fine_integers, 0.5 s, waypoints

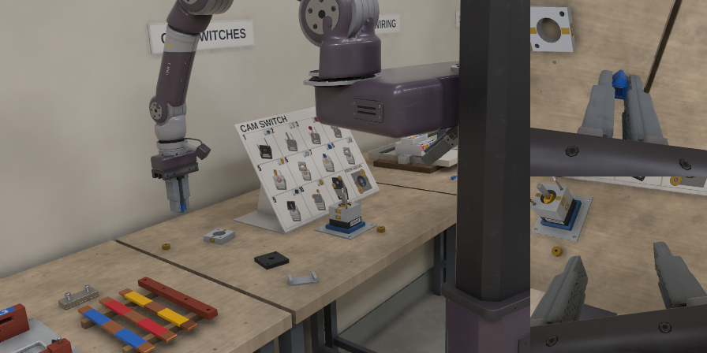R 267 -211 158, 57 48 -66, 65 -76 1, 66. L 442 383 114, 1 0 -100, -33 95 0, 14. Base. Camera -689 712 466, 87 -43 -25, -46 -89 -8
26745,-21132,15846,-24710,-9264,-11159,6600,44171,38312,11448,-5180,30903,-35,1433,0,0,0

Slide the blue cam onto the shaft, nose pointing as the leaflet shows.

27358,-21418,15618,-24707,-9229,-11061,6600,44747,38039,11283,-5193,30985,42,0,60,-20,2
